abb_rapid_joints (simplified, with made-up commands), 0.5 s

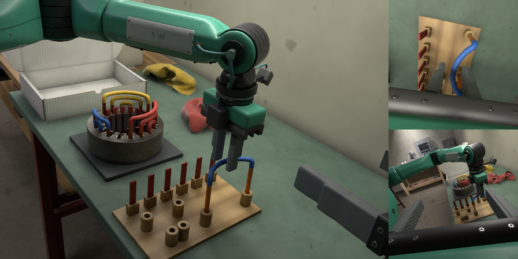R joints 26 35 15 121 -63 82 -22, 467 -247 316, 16 99 -7, 98 -16 -12, 110. L joints 92 21 -90 88 -87 91 66, 612 36 118, -1 0 -100, -3 -100 1, 29. Torso joints 570. Camera 170 -353 496, 59 64 -48, 76 -64 9
T_ROB_R: MoveAbsJ [25.6,34.5,15.0,121.4,-63.2,82.4,-22.5], v10, fine, tool0;
T_ROB_R: g_MoveTo 110.0;
T_ROB_L: MoveAbsJ [92.0,20.6,-90.0,88.3,-87.5,90.6,66.1], v10, fine, tool0;
T_ROB_L: g_MoveTo 29.1;
Set_torso [569.7];

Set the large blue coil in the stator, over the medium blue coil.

T_ROB_L: MoveAbsJ [92.0,20.5,-90.0,88.1,-87.4,90.7,65.5], v10, fine, tool0;
T_ROB_L: g_MoveTo 0.1;
